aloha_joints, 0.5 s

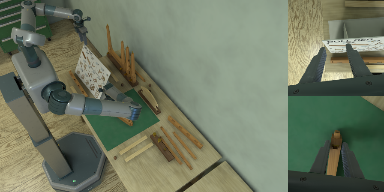R joints 63 25 -108 110 -125 73 -15, 430 -71 820, 0 -1 -100, 94 33 0, 28. L joints 100 75 -110 111 -92 79 -136, 501 482 1080, 1 0 -100, 14 -99 0, 48. Torso joints 873. Base. Camera 5 -1095 2448, 35 49 -80, 83 -56 2
[1.750, 1.317, -1.919, 1.945, -1.599, 1.385, -2.377, 0.37, 1.100, 0.428, -1.891, 1.912, -2.180, 1.276, -0.260, 0.22, 0.873, 0.000, 0.000, 0.000]

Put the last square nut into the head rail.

[1.749, 1.316, -1.920, 1.947, -1.601, 1.384, -2.375, 0.37, 1.157, 0.540, -1.860, 2.010, -2.131, 1.304, -0.182, 0.35, 0.874, 0.000, 0.000, 0.000]
